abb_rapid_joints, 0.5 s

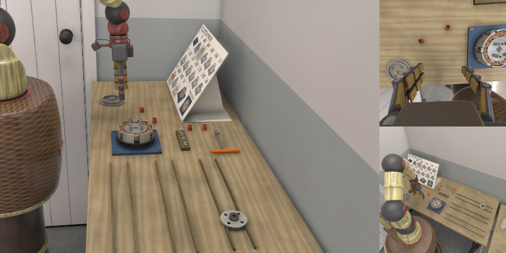R joints -36 -4 51 104 -5 28 36, 376 241 938, 4 -2 -100, 8 -100 2, 96. Torso joints 279. Base. Camera 469 -1273 1544, 10 89 -44, 100 -8 6
MoveAbsJ [-36.5,-4.5,51.0,104.3,-5.2,27.9,36.4], vmax, fine, tool0;
g_MoveTo 96.1;
Set_torso [278.8];
Set_base [0.0,0.0,0.0];

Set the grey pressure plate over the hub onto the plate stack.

MoveAbsJ [-51.3,8.0,50.7,92.9,-1.6,28.1,48.1], vmax, fine, tool0;
Set_base [0.0,-0.1,0.0];
